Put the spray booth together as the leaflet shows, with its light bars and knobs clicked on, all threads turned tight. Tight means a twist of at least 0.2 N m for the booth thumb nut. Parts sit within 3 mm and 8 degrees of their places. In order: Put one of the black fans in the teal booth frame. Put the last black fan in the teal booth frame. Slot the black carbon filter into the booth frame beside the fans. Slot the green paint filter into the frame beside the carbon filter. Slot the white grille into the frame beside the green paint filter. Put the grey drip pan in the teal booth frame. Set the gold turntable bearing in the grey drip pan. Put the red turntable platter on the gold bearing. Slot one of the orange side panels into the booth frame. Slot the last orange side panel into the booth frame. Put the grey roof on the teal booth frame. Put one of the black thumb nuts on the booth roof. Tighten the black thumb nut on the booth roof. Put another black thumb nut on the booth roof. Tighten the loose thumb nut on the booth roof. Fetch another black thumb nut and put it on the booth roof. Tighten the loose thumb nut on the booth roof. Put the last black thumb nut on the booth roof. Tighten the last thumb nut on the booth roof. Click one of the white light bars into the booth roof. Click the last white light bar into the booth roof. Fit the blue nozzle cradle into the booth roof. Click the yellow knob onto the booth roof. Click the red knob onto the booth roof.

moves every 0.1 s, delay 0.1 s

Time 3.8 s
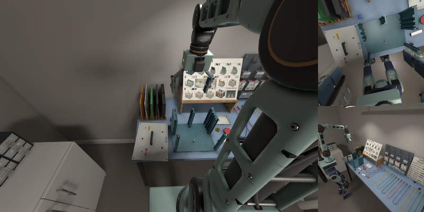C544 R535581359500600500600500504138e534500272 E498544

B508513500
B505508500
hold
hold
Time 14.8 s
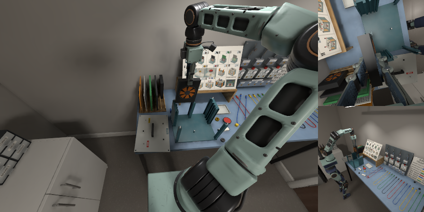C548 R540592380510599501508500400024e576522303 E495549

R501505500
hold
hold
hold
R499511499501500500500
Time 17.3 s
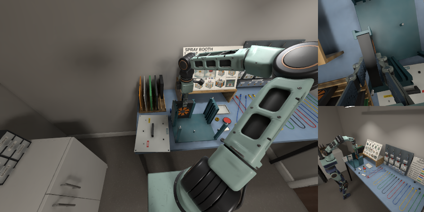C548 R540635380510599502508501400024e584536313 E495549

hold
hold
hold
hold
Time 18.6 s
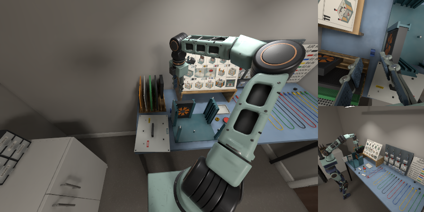C548 R528618398511599509558501419043e576538322 E495549

R473502542502465499500e480522526
R474503542503465499500e480522524
R474503542504465499500e478522523
R473503542504465499500e475522522
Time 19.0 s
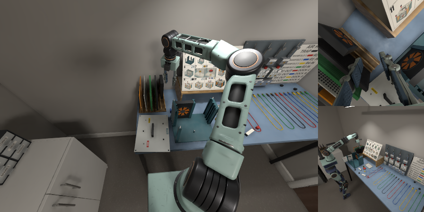C548 R517619416506599515591501459043e566548334 E495549

R474505544503467500500e470524522
R477508545503472500500e464525521
R483512543503482500500e459527520
R489514538502491500500
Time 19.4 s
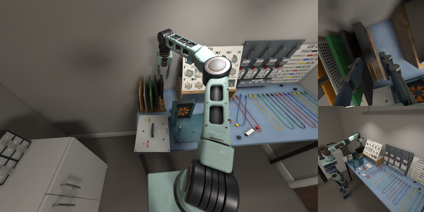C548 R506622435498598519600501503043e552559344 E495549

R494510523
R498504508
hold
hold
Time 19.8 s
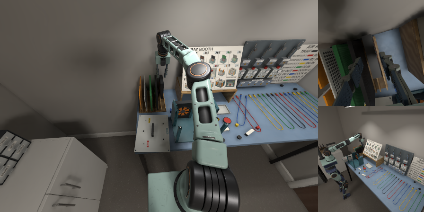C548 R504625443497598520600501508043e539566348 E495549

hold
hold
R500512500501500499500
R500523501
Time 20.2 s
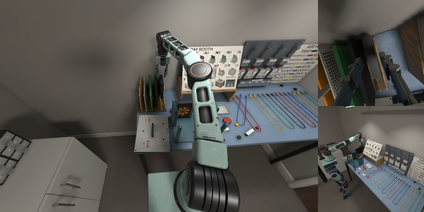C548 R504625443498598521600501508043e540566348 E495549

R500526501
R499521500
R500512500
hold
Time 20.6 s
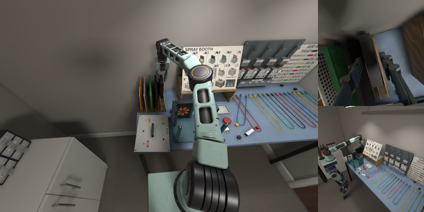C548 R504636443498598521600500508043e542569349 E495549

R500500500
hold
R500499500500500500460
R500500500500500500460
R500500500500500500460
R500500500500500500464
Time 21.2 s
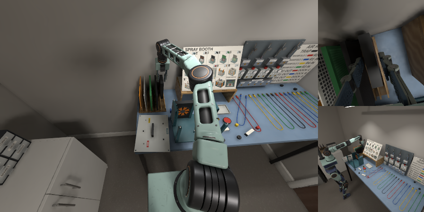C548 R504636443498598521600500508035e542569349 E495549

hold
hold
R500497500
R500485500
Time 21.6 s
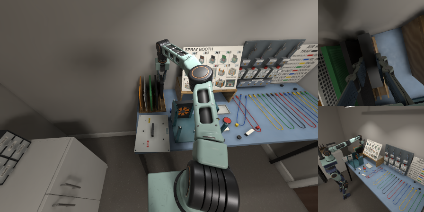C548 R504636443498598521600500508024e542570349 E495549

R500469499
R500456493e500482496
R501451488
R504451482
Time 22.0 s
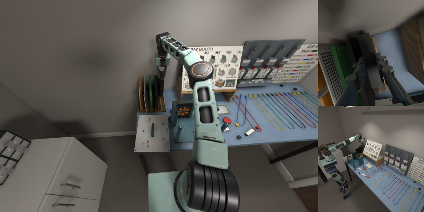C548 R504624442498598521600500508024e542565347 E495549

R504452478
R503452476
R503453476e510476487
R504454477
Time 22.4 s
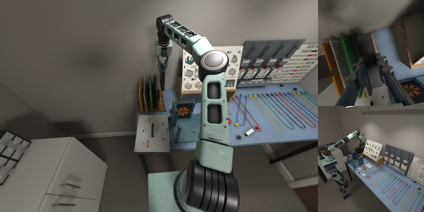C548 R505603433498598522600500508024e547551342 E495549

R505454477499501500500
R509455475500504500500
R516460472500509500500e516477481
R527472470499516500500
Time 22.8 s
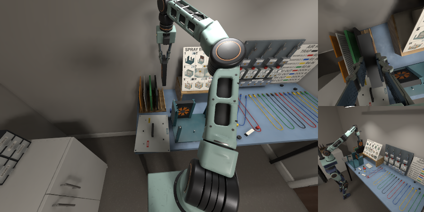C548 R508583423499598522600500505024e552540335 E495549

R537485471499524500500
R543495472499529501500
R546501473499531501500e529486472
R547505474499531500500e526488473
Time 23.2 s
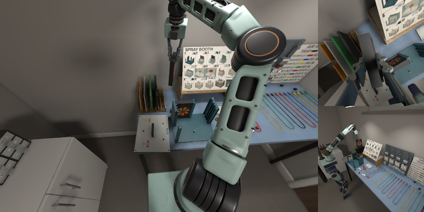C548 R523575410506598521596500473024e563531324 E495549

R545506474499531500500e521488474
R546505473499532499500e518489473
R546505473499532500500
R546505474499532500500
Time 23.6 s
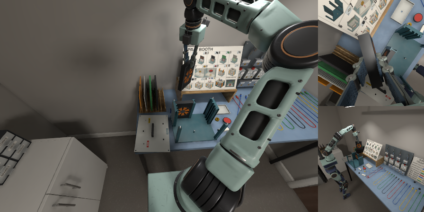C548 R543578399514598516573500431024e574526311 E495549

R545504474499531500500e511491476
R545505474500531499500e510493477
R543507475500530499500e508494479
R528515483499522500500
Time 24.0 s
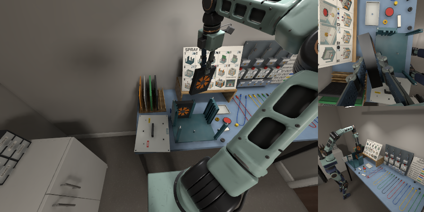C548 R563580387520598507532501405024e579522300 E495549

R514522492499513500500
R504517498
R500505499500501500500
hold
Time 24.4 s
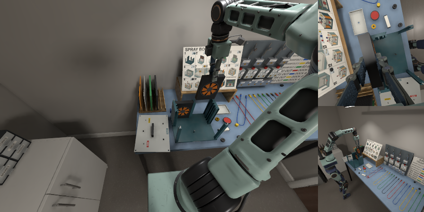C549 R571587382521598502510500401024e581522296 E495549

hold
hold
R500504501500501500500
R501508501
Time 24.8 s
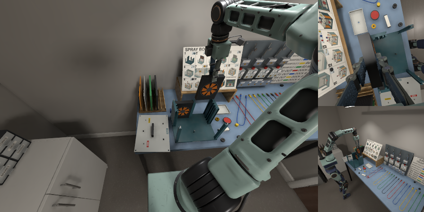C548 R571587382520598502510500400024e581521296 E495549

R501509501500501500500
R501508500
R500506500
R500505500e504503502
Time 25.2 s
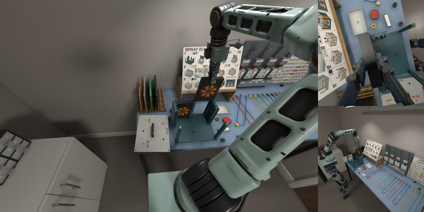C548 R572591383520598502508500400024e582522297 E495549

R500505500
R500505500
hold
hold
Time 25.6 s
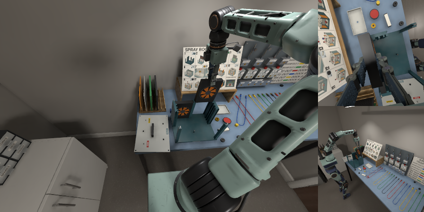C548 R572594383520598501508500400024e583523298 E495549

R500499500
hold
R500501500
R500511500501500499500
R499524500
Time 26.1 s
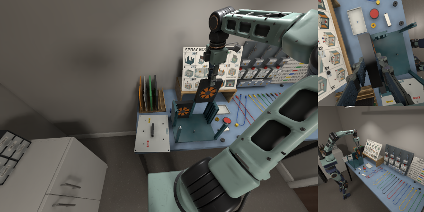C548 R572594383520598501508500400024e583523298 E495549

R499532500e508509504
R500536501e509512506
R500538501e509512507
R500537501e508512507
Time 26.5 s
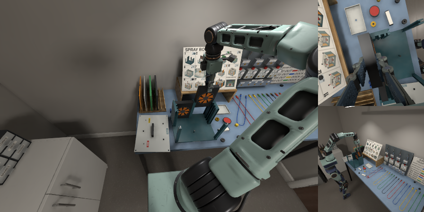C548 R571607383521598502508500400024e585527299 E495549

R500537501e507512508
R500537501e507513509
R500535501e506513509
R500532501e505513508
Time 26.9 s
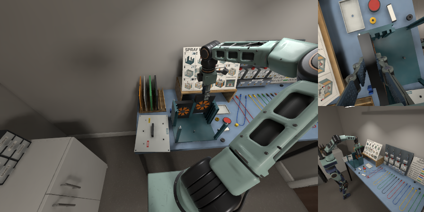C548 R571624383521598502508500400024e589532303 E495549

R500523501e504510506
R500514501
R500506501
hold
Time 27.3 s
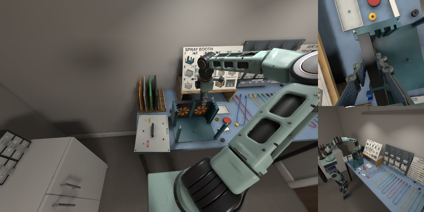C548 R571635383521598502508501400024e590536306 E495549

hold
R500501501500500500511
hold
hold
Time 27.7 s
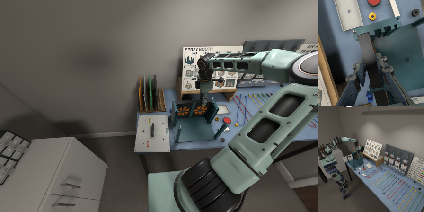C548 R572635383521598502508501400026e590536306 E495549

hold
hold
hold
R496477502500498500500
R490457504500495501500e492485492
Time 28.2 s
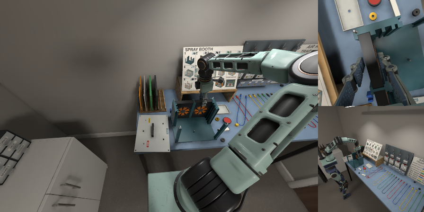C548 R572635383521598502508501400035e590536306 E495549

R477458510500487501500e492490499
R466472516499479502500e492499509
R456486521498474502500e490506519
R452497522498472502500e490511524
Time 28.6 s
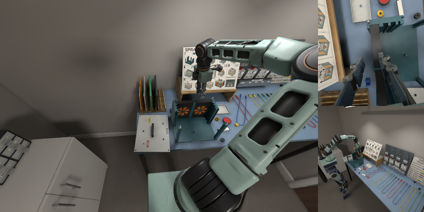C548 R562619387518598506527501404035e587532306 E495549

R451501523499470503500e489514527
R452502523499471503500e488516527
R452502522498471503500e484517529
R451502522498471502500e480518530
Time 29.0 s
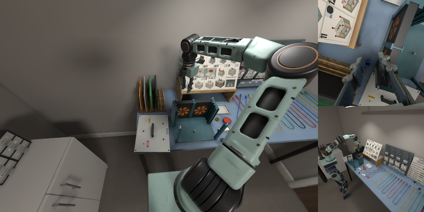C548 R541619397511599510565500424035e581538317 E495549

R451502522498471502500e477519530
R451502522498471502500e473519529
R451501522498471502500e469519528
R451502523498471501500e463520528
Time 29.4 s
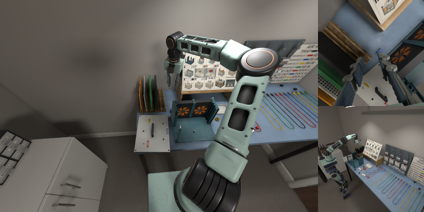C548 R519619406504600509592500460035e571547331 E495549

R454504525498473501500e458521527
R457507528499476500500e453522525
R468512533500483500500
R480515534500491500500
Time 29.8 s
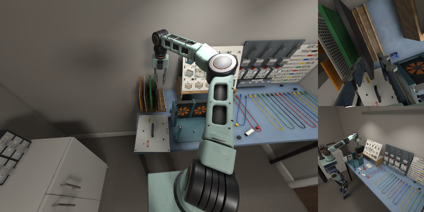C548 R499621417500600505600500500035e551556343 E495549

R491510522
R498503508
hold
hold
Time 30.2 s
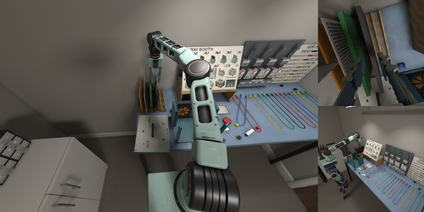C548 R493625426500600504600500508035e538563347 E495549

hold
hold
R500508499500500500495
R500516499
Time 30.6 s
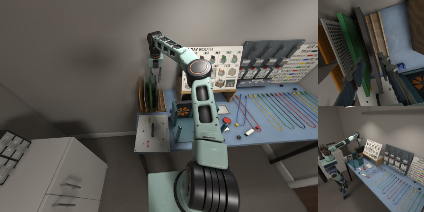C548 R493625427500600505600500508035e538563347 E495549

R500518500
R500514501501500500500
R500508500
hold
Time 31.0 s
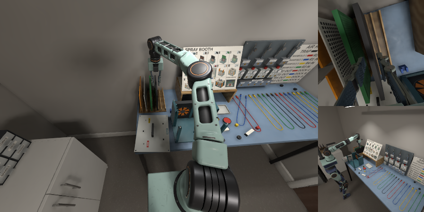C548 R493632427500600506600500508030e540565348 E495549

hold
R500500500500500500470
hold
hold
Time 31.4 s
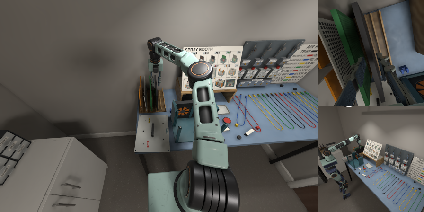C548 R493633427500600506600500508028e540565348 E495549

hold
hold
hold
R500497500
